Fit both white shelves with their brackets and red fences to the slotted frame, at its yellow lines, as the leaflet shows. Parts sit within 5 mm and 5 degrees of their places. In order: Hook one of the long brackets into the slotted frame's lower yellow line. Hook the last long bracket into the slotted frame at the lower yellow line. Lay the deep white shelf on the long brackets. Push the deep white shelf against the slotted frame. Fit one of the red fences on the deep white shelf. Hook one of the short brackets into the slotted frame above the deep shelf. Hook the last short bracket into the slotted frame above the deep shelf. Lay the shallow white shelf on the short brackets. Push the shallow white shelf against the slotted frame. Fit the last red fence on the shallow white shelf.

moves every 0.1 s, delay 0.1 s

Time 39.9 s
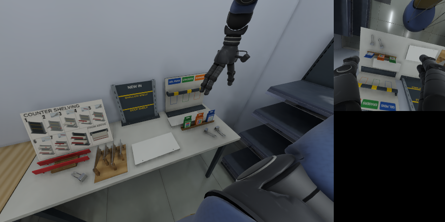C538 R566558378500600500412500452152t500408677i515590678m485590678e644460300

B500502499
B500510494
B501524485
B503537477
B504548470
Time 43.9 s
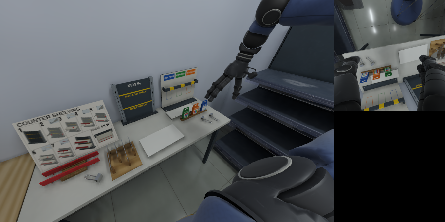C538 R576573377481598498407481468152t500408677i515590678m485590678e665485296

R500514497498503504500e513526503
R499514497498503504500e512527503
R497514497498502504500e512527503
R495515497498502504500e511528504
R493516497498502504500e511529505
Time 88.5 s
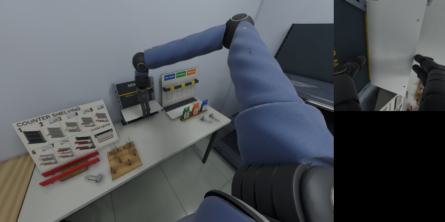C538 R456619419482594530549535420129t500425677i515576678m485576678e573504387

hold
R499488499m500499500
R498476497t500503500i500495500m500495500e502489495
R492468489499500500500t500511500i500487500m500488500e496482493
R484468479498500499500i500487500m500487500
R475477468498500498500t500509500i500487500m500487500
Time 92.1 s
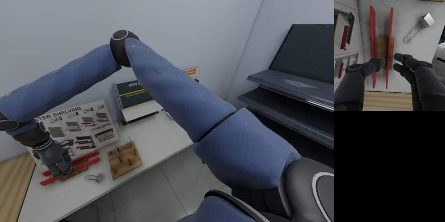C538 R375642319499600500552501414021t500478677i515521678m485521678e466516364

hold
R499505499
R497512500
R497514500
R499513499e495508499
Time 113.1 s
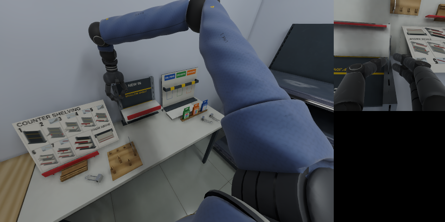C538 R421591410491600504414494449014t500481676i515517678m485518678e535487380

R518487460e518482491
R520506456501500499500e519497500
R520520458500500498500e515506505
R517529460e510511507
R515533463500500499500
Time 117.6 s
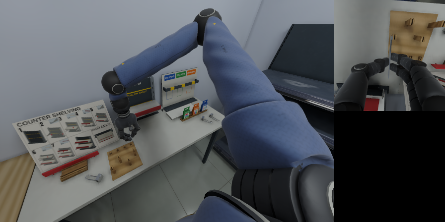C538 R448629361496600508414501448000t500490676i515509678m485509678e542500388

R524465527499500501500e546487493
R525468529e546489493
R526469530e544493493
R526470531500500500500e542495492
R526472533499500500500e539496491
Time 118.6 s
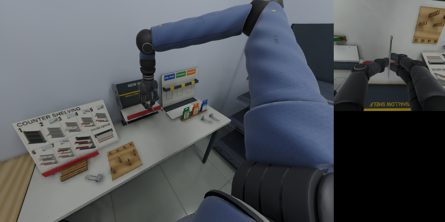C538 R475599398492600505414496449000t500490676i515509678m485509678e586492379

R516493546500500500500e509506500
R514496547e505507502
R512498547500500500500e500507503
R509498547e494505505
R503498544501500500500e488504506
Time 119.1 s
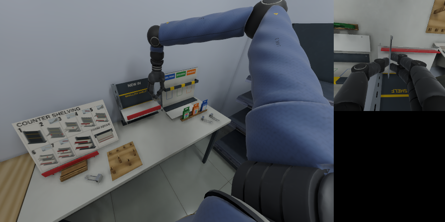C538 R484597425491600503414494449000t500490676i515509678m485509678e590494378

R496497538e483503507
R493498526e483503506
R492499515501500500500e487502504
R494499507
R496497503
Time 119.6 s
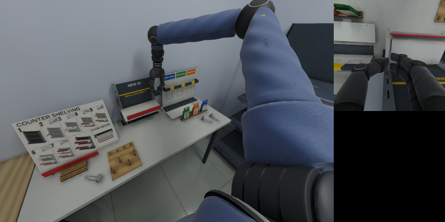C538 R483597441491600502414494449000t500490676i515509678m485509678e583494381

hold
R498498499
hold
hold
hold
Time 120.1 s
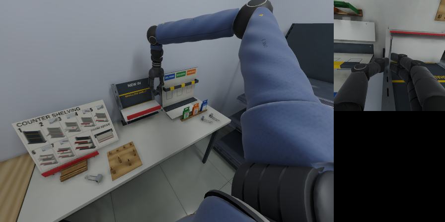C538 R482597442491600503414494449000t500490676i515509678m485509678e581494381

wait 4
R499496501
R499495504
R498496505
R497498503i500481492m500482491
R498498501501501500500
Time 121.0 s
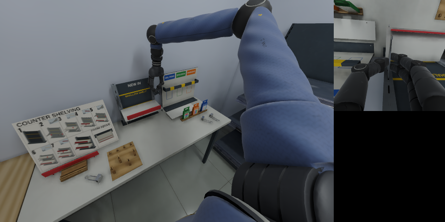C538 R481596444491600503414494449000t500490676i515509678m485509678e580494381

hold
hold
hold
hold
hold
R498498500
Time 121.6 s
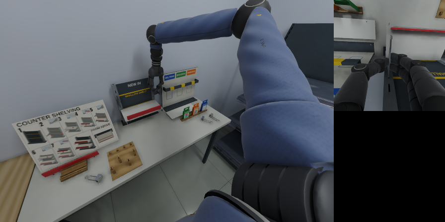C538 R481596444491600504414494449000t500490676i515509678m485509678e579494381

R498498501
R497498502
R497499502
R498501501
R499503499
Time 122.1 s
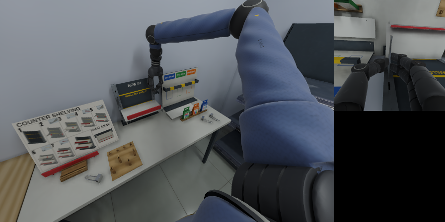C538 R480596446491600504414494449000t500490676i515509678m485509678e578494382

R500505498
R500506498
hold
hold
hold
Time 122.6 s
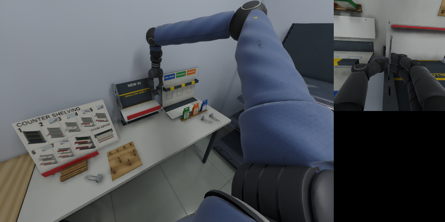C538 R480599446491600504414494449000t500490676i515509678m485509678e578496382

Rt500516492i500486494m500486494
Rt500506498i500495498m500495498
Rt500499500i500501500m500501500
Rt500498500i500502500m500502500
Rt500497500i500503500m500503500
Rt500496499i500504499m500504499
Rt500493500i500508499m500507500
Ri500506499m500505500
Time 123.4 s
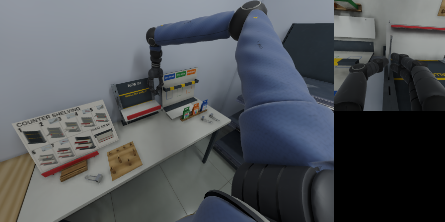C538 R480599446491600504414494449005t500486676i515513678m485513678e578496382

Ri500504500
hold
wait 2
R499488499
R500476499500499500500t500495500i500504500m500505500
R505466499500497500500t500487500i500513500m500513500e501486493
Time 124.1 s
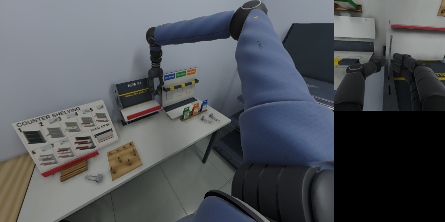C538 R480597446491600504414494449015t500481676i515518678m485518678e578495382

R512463500501494500500t500479500i500521500m500521500e504482490
R523472501501489499500t500475500i500526500m500526500
R532487503500484499500t500473500i500528500m500528500
R535499505500482499500t500473500i500528500m500528500
R533506505501482498500t500476500i500525500m500525500
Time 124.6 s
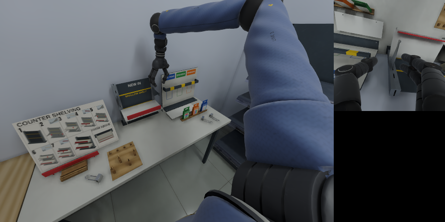C538 R490583447491600503424495436069t500453677i515545678m485545678e584488377

R530511503501481498500e514503497
R528514502500481498500e514505498
R527517501501482499500e513508500
R526521502501482499500
R525523502501482498500
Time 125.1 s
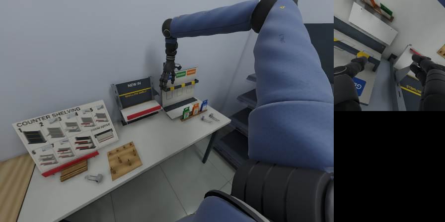C538 R507590450492600501451497413117t500430677i515569679m485569678e594490375

R523525502501482498500
R522527502501482499500
R522527502501482499500e511518505
R521527503501482499500e511523507
R519527503501482499500
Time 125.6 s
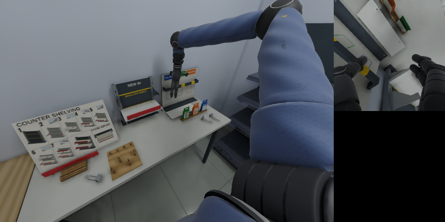C538 R520605452495600500484499401118t500429677i515570678m485569678e601496375

R518530503501482498500e506520506
R516529504501482499500e507526508
R515530505501482499500e505525508
R514531505501482499500e503525508
R512532505501482499500e502527509
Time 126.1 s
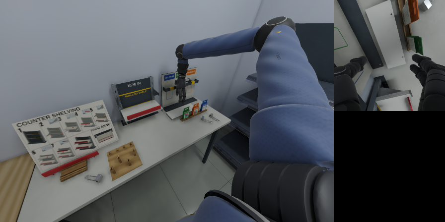C538 R530623455497600500520500402118t500429677i515570678m485569678e605508378

R511534505501483499500e502529509
R510534505501484499500e502532509
R509533504501486499500e500525507
R505527502501492500500e497517506
R501519500501497500500e499518505
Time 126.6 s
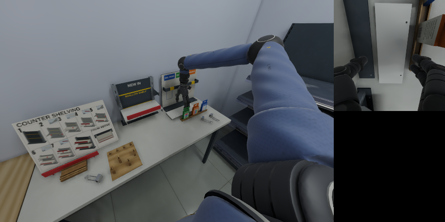C538 R536642458499600500550500413118t500429677i515570678m485569678e607521382

R499509498
hold
hold
R500498499
R500499499
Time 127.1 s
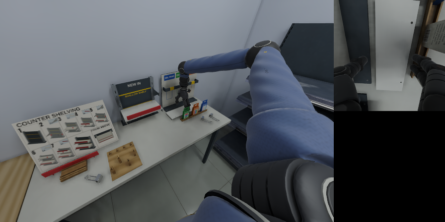C538 R536648458499600500552501415118t500429677i515570678m485569678e607525382

hold
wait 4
R499497498
hold
hold
hold
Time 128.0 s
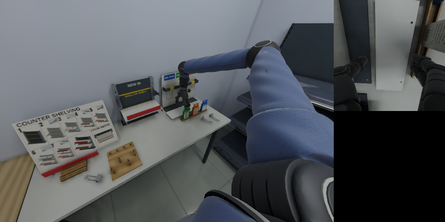C538 R536648458499600500552501414118t500429677i515570678m485569678e607525382

R501504497
R501510496
R501512496
R500511498e500515503
R499510498e501518503
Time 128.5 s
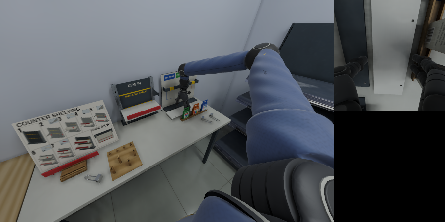C538 R536652457499600500552501414118t500429677i515570678m485569678e608527383

R500509498e500516503
R500504499
R499500499
hold
Rt500506500i500497500m500496500
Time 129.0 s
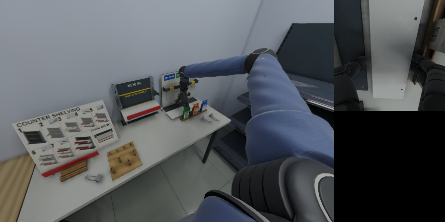C538 R536656458499600501552501414118t500429677i515570678m485569678e609532383

Rt500507500i500489500m500489500
hold
Ri500496500m500502500
Rt500508501i500496500
Rt500505501i500497500m500495500
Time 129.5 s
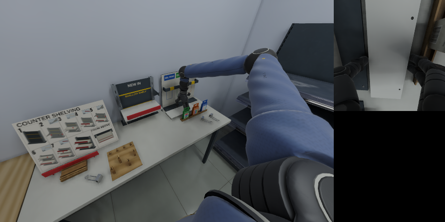C538 R536656458499600501552502414106t500433676i515561678m485563678e609532383

Rt500514501i500489500m500483500
Rt500524500i500482499m500476499
Rt500525499i500481499m500481499
Rt500527499i500481499m500481499
Rt500523499i500484499m500484499
Rt500519500i500486500m500487500
Rt500515500i500489500m500490500
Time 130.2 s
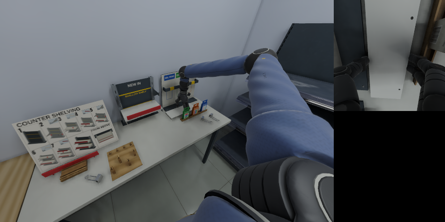C538 R536656458499600501552502414099t500436677i515557678m485557678e609532383

R500498499t500510500i500493500m500493500
R500489499t500508500i500494500m500494500
R500477499t500507501i500495500m500495500
R499463498
R499454498m500496500
R498448498t500508500e499480496
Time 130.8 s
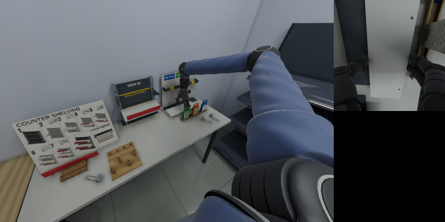C538 R537647457499600501552501414101t500434677i515558678m485558678e610529382

R498447497t500509500m500495500e496479497
R497446496t500510500i500494500m500494500e495478497
R496446496i500493500m500493500e494479497
R495446495499500499500e492478497
R493446493e488472496
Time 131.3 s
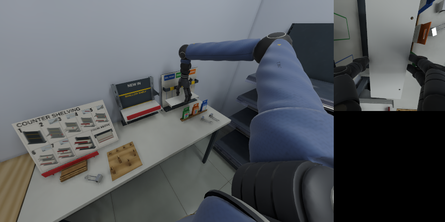C538 R535619456499600501552501414101t500435677i515558678m485558678e611517378

R490446490e485461493
R487448487499500499500e483458491
R482452483498500498500e478459492
R477458479e476462492
R469464476498500499500e472462491
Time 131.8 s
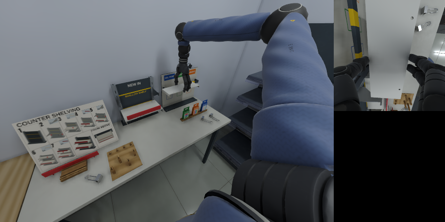C538 R528590450501600499552499414100t500435677i515558678m485558678e602492372

R464471473497500499500e466459490
R460478472497500498500e464464492
R458484472e468478498
R456490472498500499500e471490502
R455492473e471495505
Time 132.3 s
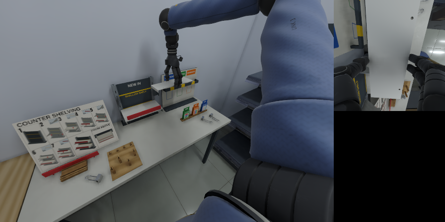C538 R510578437503600495552494414100t500435677i515558678m485558678e589476368

R454495474498500500500e466490502
R454496474497500499500e462485499
R453497475e462491501
R452500476498500500500e464499505
R452505479498500500500e462504508
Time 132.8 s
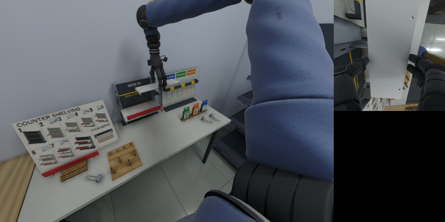C538 R484576423505600492551490415100t500435677i515558678m485558678e570469368

R453508483498500500500e461507509
R456513488498500500500
R464517493
R476517499
R489514503500500500500
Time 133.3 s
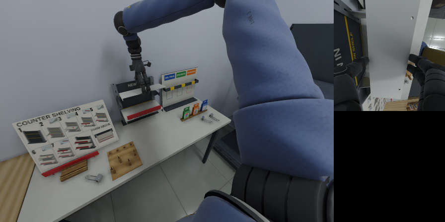C538 R460582416507599488551486415100t500435677i515558678m485558678e550472372

R497507502
R499501500
hold
hold
hold
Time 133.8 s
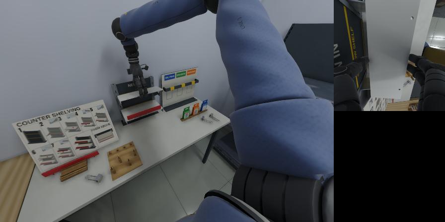C538 R457587417507599488551486415100t500435677i515558678m485558678e546475374

hold
hold
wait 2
R497503499501499501500
R494508500
R496510500
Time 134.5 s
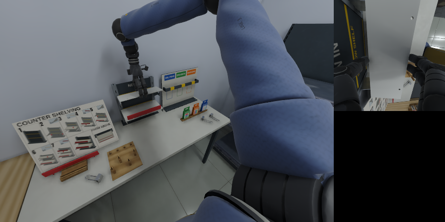C538 R457588418506599489552487415100t500435677i515558678m485558678e547475374

R498509499
R499507498
R500506498
R500503498
hold
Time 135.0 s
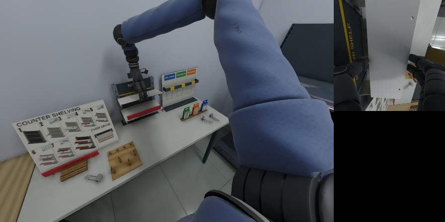C538 R456594418506599489552487415100t500435677i515558678m485558678e546479376

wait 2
R500499498t500507500i500495500m500495500
R501498497502500500500t500502500i500498500m500498500
R502495497506500503500t500499500i500501500m500501500
R503491496511500507500e532496498
R505489492514500509500t500499500i500502500m500502500e541495496
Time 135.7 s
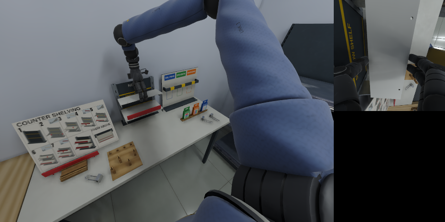C538 R456593417504600493552492415102t500434676i515559678m485558678e550478376

R506489489514500509500t500504500i500500499m500500499e542497495
R505491488514500509500t500510500i500495500m500495500e540501496
R504492489514500509500t500507500i500497500m500497500e539508500
R504493490513500508500t500505500i500495500m500495500e535510501
R504495492511500507500t500506500i500495500m500495500e527507499
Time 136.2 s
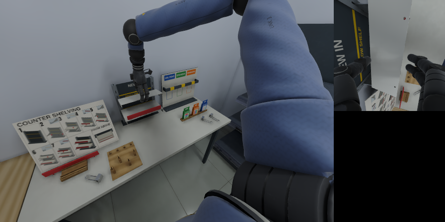C538 R458589414488597520551523417093t500441677i515557678m485556678e572477373

R503497493506500504500t500508500i500495500m500495500
R501499495502500501500t500502500i500495500m500495500
R497500501t500504500
R495501506t500504500i500496500m500496500
R495501507t500503500i500499500m500499500
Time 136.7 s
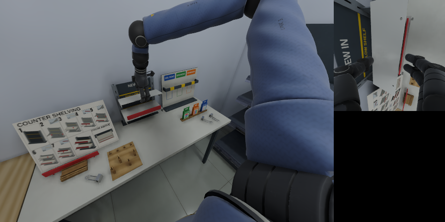C538 R459588412482594530549535420081t500446677i515551678m485550678e578478373

R495501507
R494500507
R494500507
R494500507
R494500507
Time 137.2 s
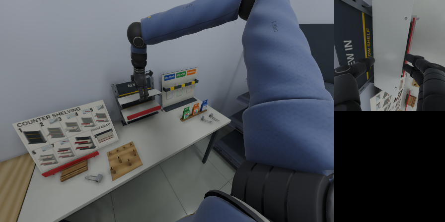C538 R456589417482594530549535420077t500450677i515549678m485549678e575480374

R494500507
R494501507
R494501507
R495500507
R497499504e497501501
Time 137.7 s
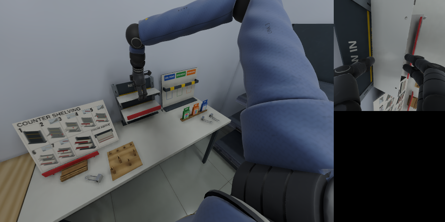C538 R453591422482594529549535420077t500450677i515550678m485549678e572481376

hold
hold
hold
R499489499
R498477497t500504500m500496500
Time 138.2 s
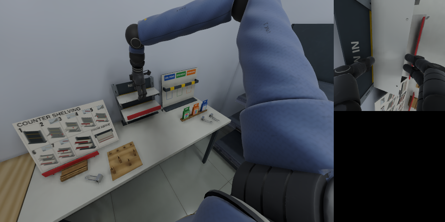C538 R453591423482594530549535420078t500450677i515550678m485550678e571481376

R493468490499500500500t500512500m500488500
R485467481498500499500t500512500m500488500e488484491
R476478471498500498500t500512500m500488500e476484492
R468492463498500498500t500512500m500488500e468490497
R466506461497500498500t500512500m500488500e464497501
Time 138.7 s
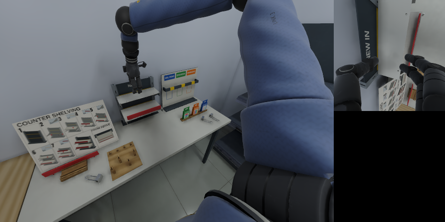C538 R447577416483595528549533419060t500461677i515550678m485538678e565473371

R467515462496500498500t500512500m500488500e462502504
R468520464496500498500t500502499i500497500m500499500e462506505
R468521465497500498500t500509497i500488499m500494498e462508505
R468522465497500498500t500503500i500493500m500495500e461510504
R468522464497500498500i500488500m500496500e461510503
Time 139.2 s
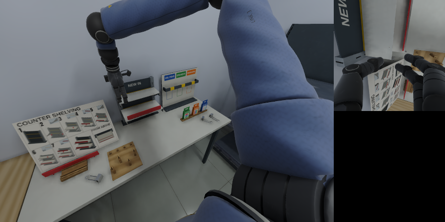C538 R429586396487597522550526417040t500474676i515547678m485527678e545472372

R468523465497500498500i500489501m500497501e461512503
R468523465497500499500i500488500e461513503
R468524465496499499500i500488500e460515502
R469524466496499498500i500488500e460516500
R470525466497500498500t500509497i500496499m500493498e459518499
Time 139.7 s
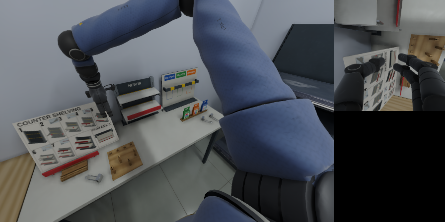C538 R411599377490598516551519416026t500477676i515530678m485521678e522478372

R469524465497500499500t500501500i500498500m500500501e459518498
R469524465497500499500t500499500i500497500m500501500e459519496
R469524466497500499500e459521495
R469525466497500498500e459522493
R469525466497500498500e459523492
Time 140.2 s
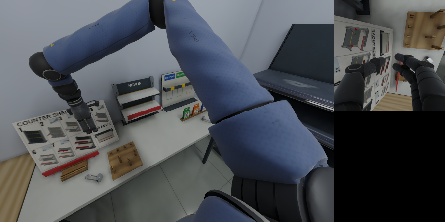C538 R394613359494599510551512415020t500478676i515522678m485520678e499486370

R469525466497500499500e460523491
R469525466497500499500e461524490
R469526465497500499500e461526488
R470527466497500499500e462527486
R473526470497500499500e466526487
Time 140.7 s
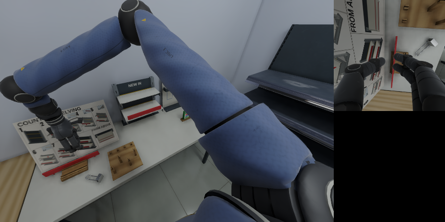C538 R377628341498600504552505414021t500478676i515521678m485521678e476499363

R477524475498500499500
R487521485
R496518494
R500509499
R501502500
